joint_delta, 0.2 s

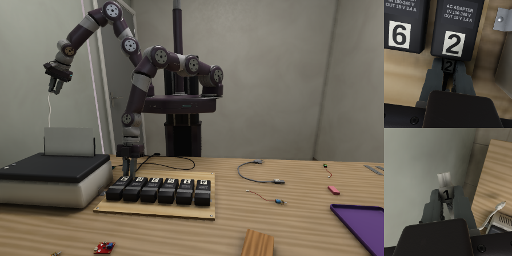R joints 63 16 -5 123 -38 24 132, 207 -593 361, -2 -50 -87, -31 83 -47, 18. L joints -45 73 -5 91 125 -14 -82, 432 -129 35, 28 -1 -96, -1 -100 1, 18. Torso joints 776. Base. Camera 1074 202 396, -96 -11 -24, -11 99 -2

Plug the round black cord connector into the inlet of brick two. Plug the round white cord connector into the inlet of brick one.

R501499500501501499499482 L499498502502492501508482 B500500500
